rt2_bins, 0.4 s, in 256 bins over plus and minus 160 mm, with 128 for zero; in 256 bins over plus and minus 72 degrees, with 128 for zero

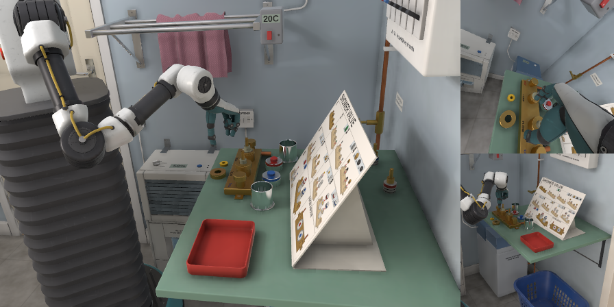R 419 -297 138, 0 0 -100, 87 49 0, 66, tips 15 6 124, 24 87 125, 7 87 125, -10 41 65, -22 39 59. Base. Camera 28 -1309 592, 34 84 -43, 91 -41 -7

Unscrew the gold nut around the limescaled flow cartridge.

0 155 96 122 128 128 87 80 128 128 128 128 128 128 128 128 128 128 127 129 128 128 128 128 128 128
